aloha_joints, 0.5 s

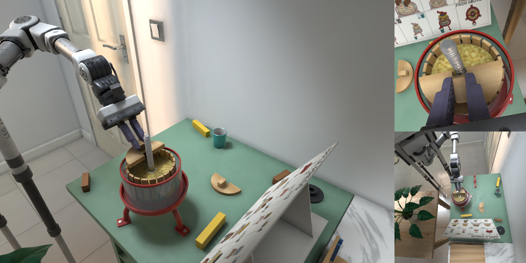R joints -104 104 88 137 81 40 -4, 637 108 240, 57 -34 -75, -51 -86 0, 15. Torso joints 645. Base. Camera 911 -407 646, -19 81 -55, 98 21 -2
[-1.815, 1.815, 1.528, 2.398, 1.419, 0.693, -0.067, 0.14, 0.645, 0.000, 0.000, 0.000]

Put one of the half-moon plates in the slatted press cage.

[-1.790, 1.811, 1.570, 2.394, 1.472, 0.670, -0.096, 0.06, 0.645, 0.000, 0.000, 0.000]
